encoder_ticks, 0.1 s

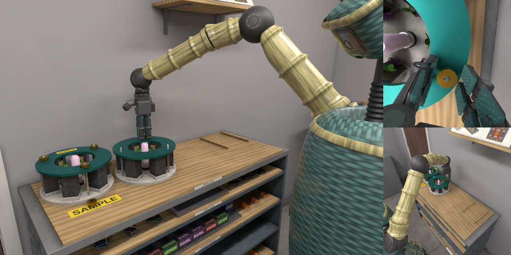R joints 141 -2 15 80 -9 -62 140, 849 -73 1020, 0 0 -100, 84 -55 0, 39. Torso joints 511. Base. Camera 46 690 1362, 56 -78 -28, -81 -59 0
3654,2029,2219,2954,1944,1340,3645,39,511,0,0,2048

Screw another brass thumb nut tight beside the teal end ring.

3665,2033,2229,2949,1937,1322,3630,39,511,0,0,2048
